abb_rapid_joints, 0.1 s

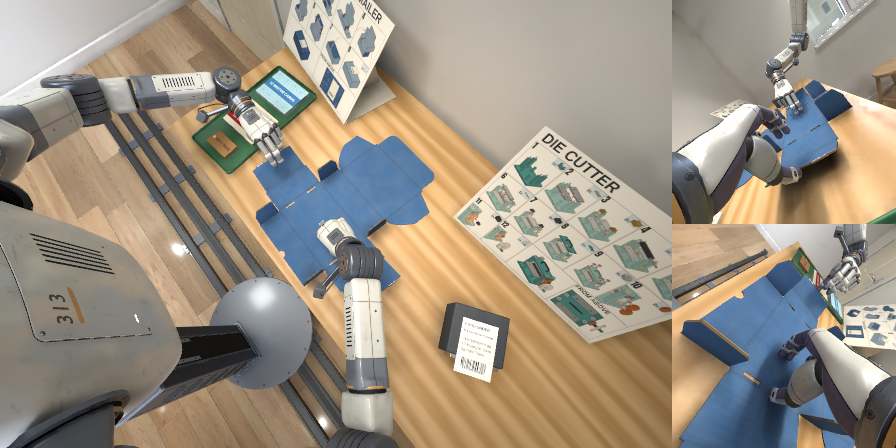R joints 29 35 -60 98 65 -52 -51, 431 -52 18, 14 3 -99, -2 100 3, 52, tips 15 12 125, 24 77 126, 6 80 126, -10 40 66, -21 39 60. L joints 27 51 -49 72 136 -73 -109, 447 237 68, -2 -56 -83, 3 83 -56, 54, tips 15 -6 124, 24 -75 125, 6 -75 125, -10 -40 66, -21 -39 60. Torso joints 800. Base. Camera 345 -238 798, 15 28 -95, 77 -64 -7
T_ROB_R: MoveAbsJ [28.6,34.7,-59.8,98.4,64.7,-51.9,-50.6], vmax, fine, tool0;
T_ROB_R: g_MoveTo 51.9;
T_ROB_R: Set_thumb [15.1,12.0,124.6];
T_ROB_R: Set_index [23.7,77.4,125.7];
T_ROB_R: Set_middle [6.1,80.5,125.5];
T_ROB_R: Set_ring [-9.8,40.0,65.8];
T_ROB_R: Set_little [-21.3,39.1,59.6];
T_ROB_L: MoveAbsJ [26.9,50.9,-49.2,71.5,136.3,-72.8,-109.3], vmax, fine, tool0;
T_ROB_L: g_MoveTo 54.0;
T_ROB_L: Set_thumb [14.6,-6.2,124.4];
T_ROB_L: Set_index [23.6,-75.0,125.1];
T_ROB_L: Set_middle [6.0,-75.4,124.9];
T_ROB_L: Set_ring [-9.7,-40.2,66.0];
T_ROB_L: Set_little [-21.2,-39.2,59.6];
Set_torso [799.8];
Set_base [0.0,0.0,0.0];

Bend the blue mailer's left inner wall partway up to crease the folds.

T_ROB_R: MoveAbsJ [28.4,33.7,-60.7,96.3,63.4,-51.8,-50.8], vmax, fine, tool0;
T_ROB_R: g_MoveTo 36.4;
T_ROB_R: Set_thumb [18.7,31.5,122.4];
T_ROB_R: Set_index [23.7,78.4,125.7];
T_ROB_R: Set_middle [6.0,80.2,124.8];
T_ROB_R: Set_ring [-9.9,40.1,66.0];
T_ROB_R: Set_little [-20.8,39.3,59.1];
T_ROB_L: MoveAbsJ [26.8,50.3,-48.5,73.1,142.4,-74.5,-109.7], vmax, fine, tool0;
T_ROB_L: g_MoveTo 29.5;
T_ROB_L: Set_thumb [15.6,-32.2,122.4];
T_ROB_L: Set_index [23.6,-75.1,125.1];
T_ROB_L: Set_middle [5.9,-75.6,124.8];
T_ROB_L: Set_ring [-10.2,-40.3,66.1];
T_ROB_L: Set_little [-20.9,-39.2,59.7];
Set_torso [799.0];
Set_base [0.0,-0.2,0.0];
